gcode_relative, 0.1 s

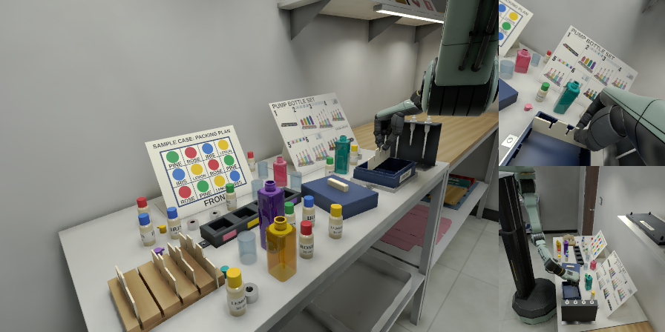R 563 -360 115, 9 9 -99, 97 23 11, 0, tips 19 48 148, 22 65 150, 8 55 76, -14 52 67. Base. Camera -136 324 378, 91 -26 -33, -30 -95 -7

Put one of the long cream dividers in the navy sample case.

G91 G1 X0.7 Y-0.5 Z-1.9 A0.5 B0.5 C0.2 S0.0
